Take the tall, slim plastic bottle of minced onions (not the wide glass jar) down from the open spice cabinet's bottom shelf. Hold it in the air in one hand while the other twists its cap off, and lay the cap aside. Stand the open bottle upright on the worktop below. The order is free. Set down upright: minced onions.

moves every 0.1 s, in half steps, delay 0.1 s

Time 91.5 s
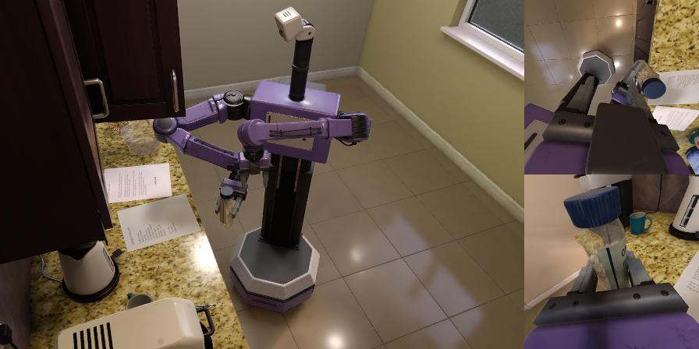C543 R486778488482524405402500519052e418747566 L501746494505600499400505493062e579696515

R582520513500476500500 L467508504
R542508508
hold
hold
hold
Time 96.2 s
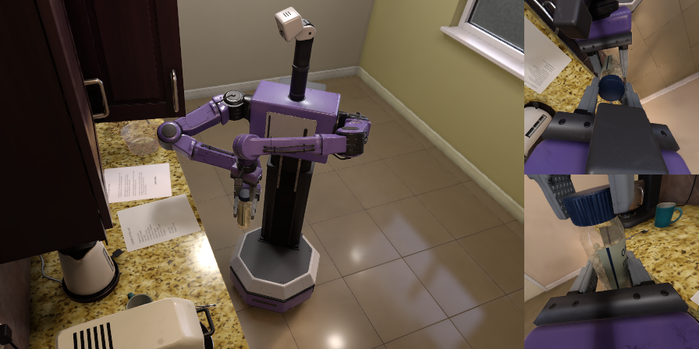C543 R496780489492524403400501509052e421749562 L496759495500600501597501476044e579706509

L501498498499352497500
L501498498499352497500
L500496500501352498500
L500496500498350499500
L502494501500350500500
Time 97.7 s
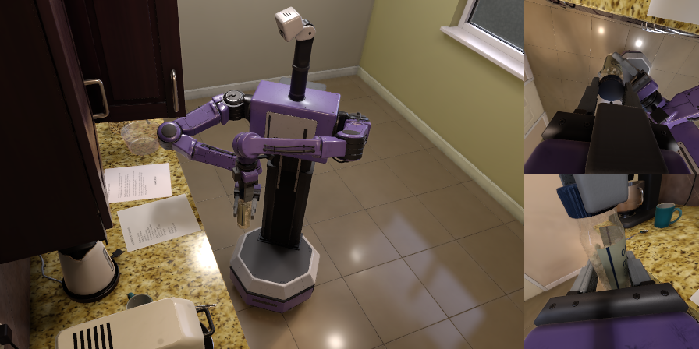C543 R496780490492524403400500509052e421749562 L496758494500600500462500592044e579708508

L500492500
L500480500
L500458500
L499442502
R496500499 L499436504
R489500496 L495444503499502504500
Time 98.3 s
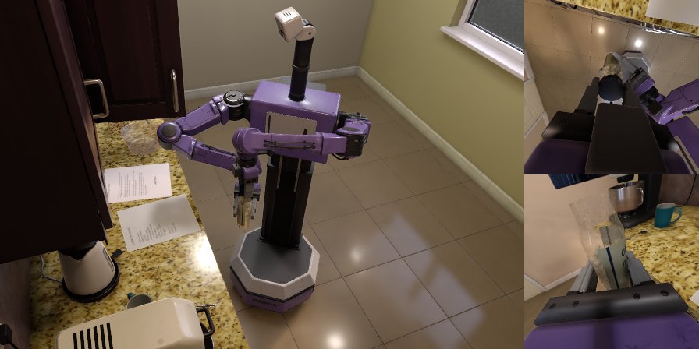C543 R496780490492524403400500509052e421749562 L496750494500600500462500592044e578705510

R464502488 L491462501497502508500
R436506478 L485482499496504511500
R401508467 L480500491494506517500
R377512459 L475514481492508523500
R360512453 L465532467490510528500
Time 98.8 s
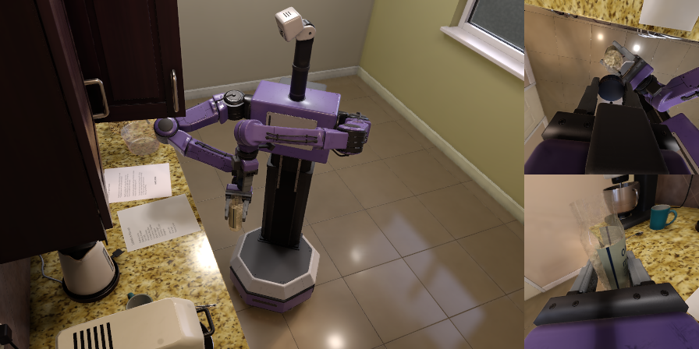C543 R483782485492524403400500509051e415746572 L493747494492600498465499593044e580705510

R352514450 L456552454489510532500
R351514448 L447572451489510532500
R351516448 L438588452490510528500
R351514448 L433600461492508525500
R351514448 L430606470493506521500
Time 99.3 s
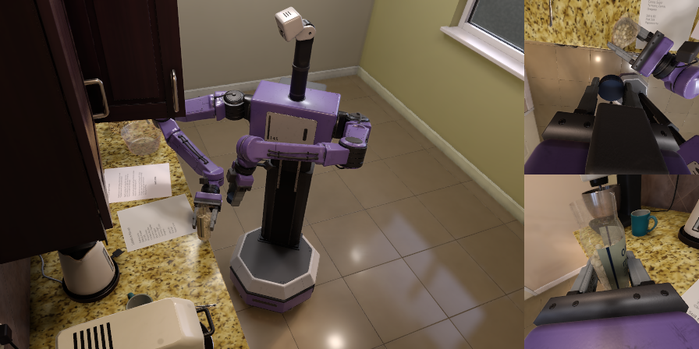C543 R455784475492524403400500509051e409742589 L483760485473596493471499596044e580717505

R350514450 L429608480494506517500
R352514450 L430610487495504515500
R354514451 L431610492496504513500
R359518455e501508496 L430612494496504513500
R382528463e503518491 L429612497496504511500
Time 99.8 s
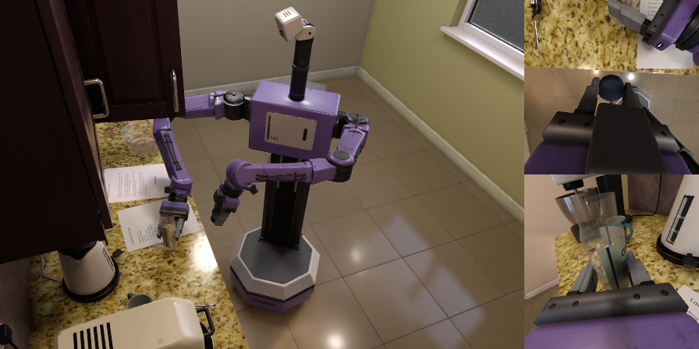C543 R426787465492524403400500508051e409741592 L470781482463592491474499597044e572731506

R406538473 L429612499496504511509
R442546485 L432610502495502509500
R469550492 L435606504495502509500
R490544499 L452598505
R498534499 L467586504
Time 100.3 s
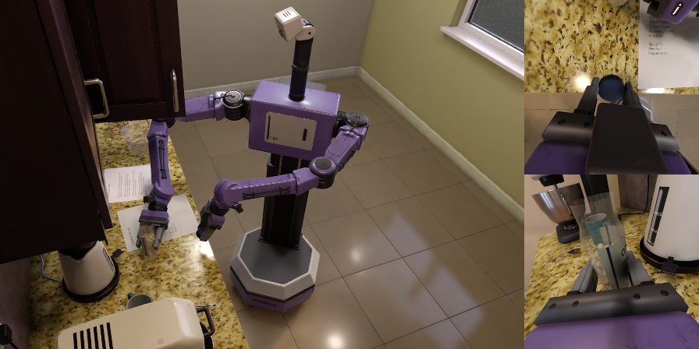C543 R414796461492524403400500509051e410746589 L457802482457590490476500597045e560744512

R500522500 L482570503
L491554501
L492538499
L492526499
R502502501 L491516497
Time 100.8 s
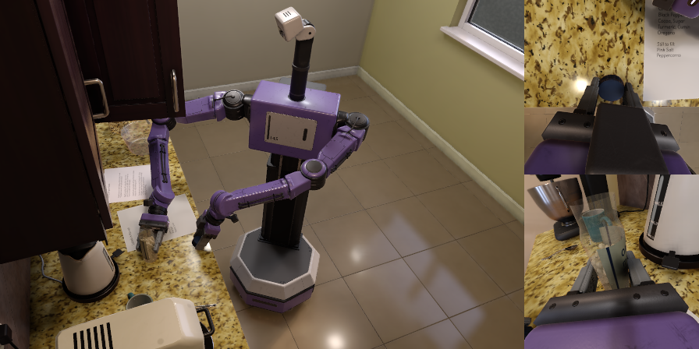C543 R414798461492524403400500509051e410747589 L454812482457589489476500597045e555750517

L494512498
hold
hold
L501502498
hold
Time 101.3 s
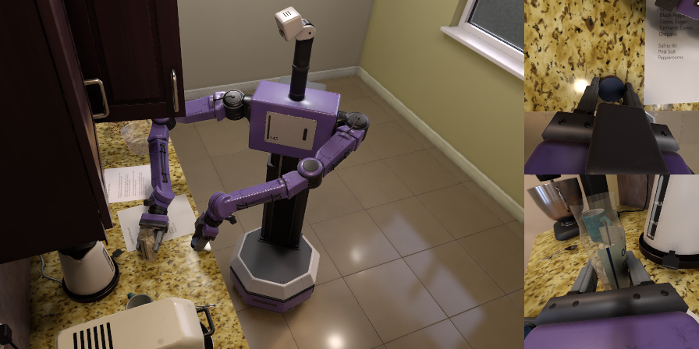C543 R414798461492524403400500509052e410747589 L453813482457589489476500597045e554750519

hold
hold
R500502500500500500518 L501502498500500500513
hold
hold
hold
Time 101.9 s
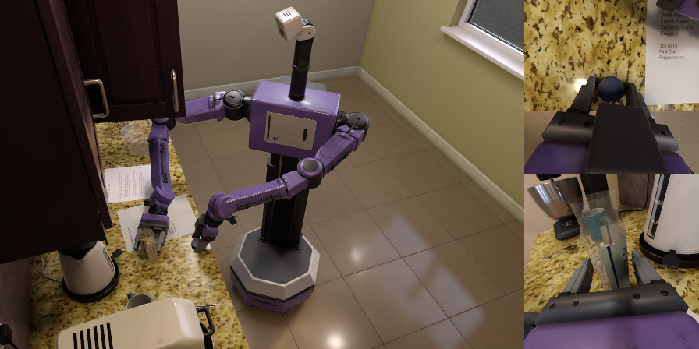C543 R414799461492524403400500509070e410747589 L453814482457590489476500597058e554750519

L500498500
R502498507 L504492501
R502496518 L508484503
R505494542 L516468503
R506488563 L525452506
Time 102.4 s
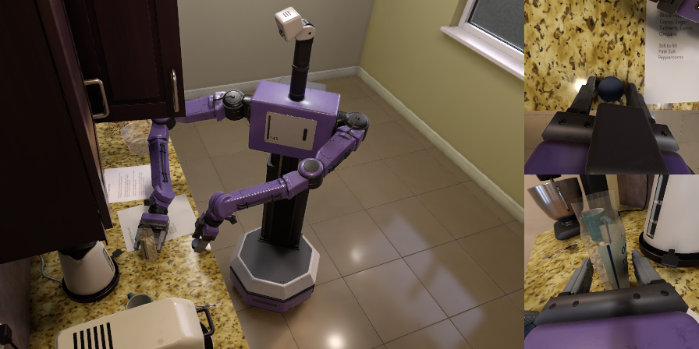C543 R414798463491524403400500509070e409747591 L454812482457589489476500597058e555749517

R509480581 L535430510
R510466590 L542414512
R509450592 L549404512
R511436588 L549404512
R508442570 L541420510
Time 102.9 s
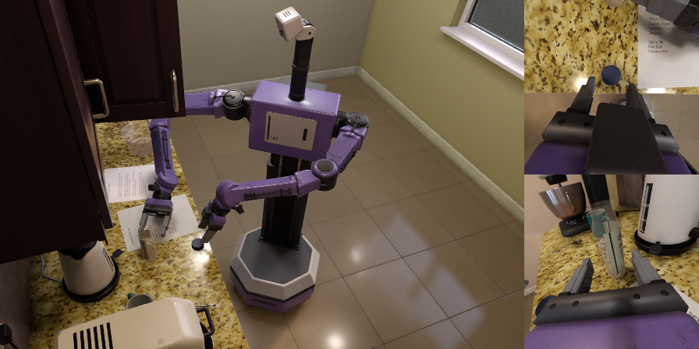C543 R415792480491524403400500509070e408741607 L461797484457589489476500597058e567741508

R507454549 L529442508
L515468505
hold
hold
R500498500
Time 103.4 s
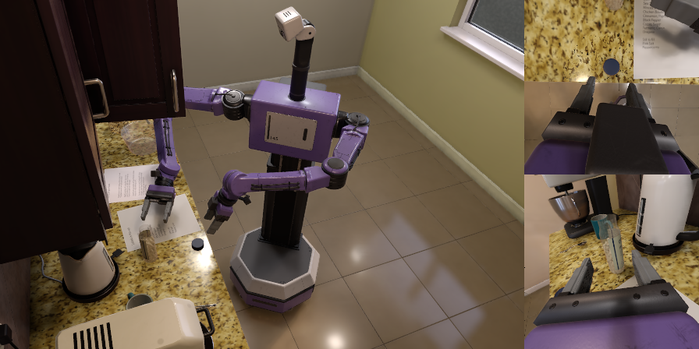C543 R416786486491524403400500509070e409738614 L465789485457589489476500597058e571737506

L502498501
hold
hold
hold
hold
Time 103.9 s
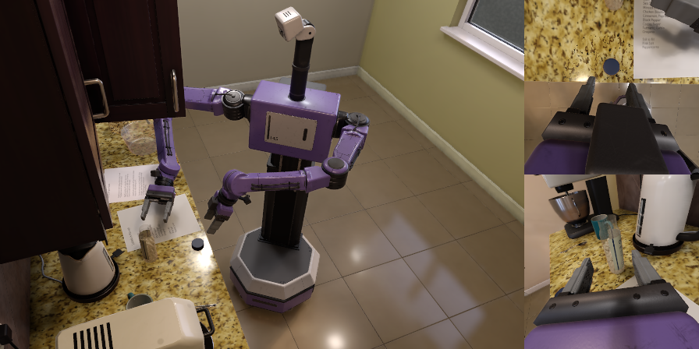C543 R416786486492524403400500509070e409738614 L465789485457589489476500597058e572737506

hold
hold
hold
hold
hold
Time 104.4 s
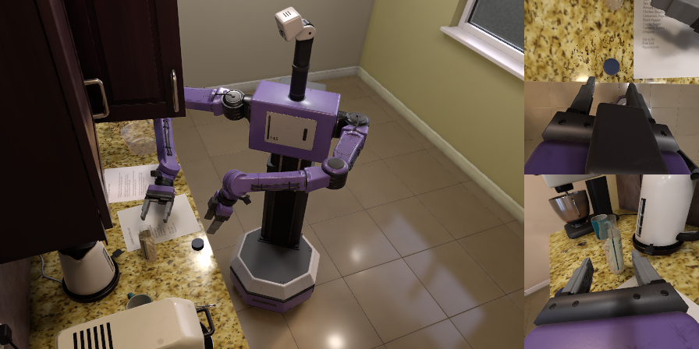C543 R416786486492524403400500509070e409738614 L465789485457589489476500597058e572737506

done
